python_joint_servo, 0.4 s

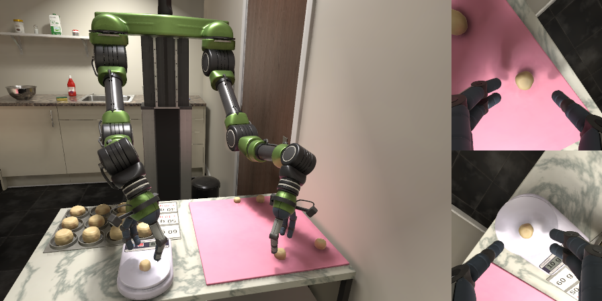R joints -8 42 62 24 -72 143, 748 -81 103, 0 0 -100, -71 -71 1, 65, tips 0 -42 146, 12 40 147, -12 40 147. L joints 11 39 63 33 -79 124, 732 290 70, 0 0 -100, 71 -71 0, 72, tips 0 45 146, 12 -44 146, -12 -44 147. Torso joints 638. Base. Camera 1361 -34 563, -92 22 -32, 22 97 4
right.servo_j([-0.144, 0.739, 1.090, 0.412, -1.264, 2.492])
right.gripper.move(0.065)
right.move_thumb(0.000, -0.042, 0.146)
right.move_index(0.012, 0.040, 0.147)
right.move_middle(-0.012, 0.040, 0.147)
left.servo_j([0.195, 0.685, 1.092, 0.577, -1.372, 2.163])
left.gripper.move(0.072)
left.move_thumb(0.000, 0.045, 0.146)
left.move_index(0.012, -0.044, 0.146)
left.move_middle(-0.012, -0.044, 0.147)
torso.move(0.638)
base.move(0.000, 0.000, 0.000)

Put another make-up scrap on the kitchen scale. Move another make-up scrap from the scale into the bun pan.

right.servo_j([-0.144, 0.749, 1.066, 0.414, -1.245, 2.483])
right.move_thumb(0.000, -0.041, 0.145)
right.move_index(0.012, 0.040, 0.146)
left.servo_j([0.202, 0.684, 1.081, 0.578, -1.365, 2.151])
